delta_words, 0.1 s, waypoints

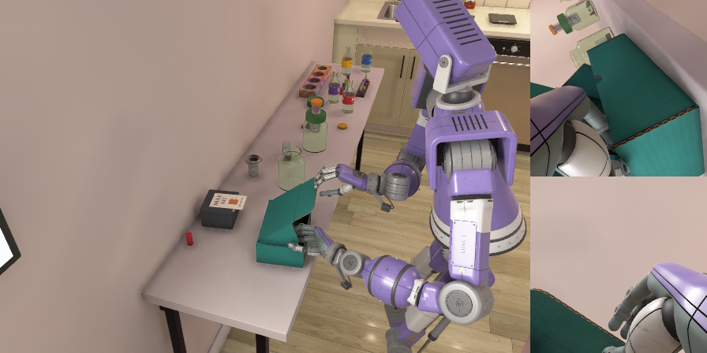R 151 808 1101, -81 56 15, -55 -83 10, 17, tips 15 30 124, 21 63 125, 4 63 125, -12 63 122. L 59 935 1003, -97 18 18, -18 2 -98, 0, tips 15 -42 122, 19 -55 124, 4 -57 125, -12 -61 120. Base. Camera 1023, -1 57 82, 100 2 0

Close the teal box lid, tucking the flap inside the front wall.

R left 10 down 17 away 3 tipnear 1 tipright 2 open 1t500500500m500500500r500500500 L down 4 near 1 tipaway 0t505486494i501512495m500502499r500500500 B500500500
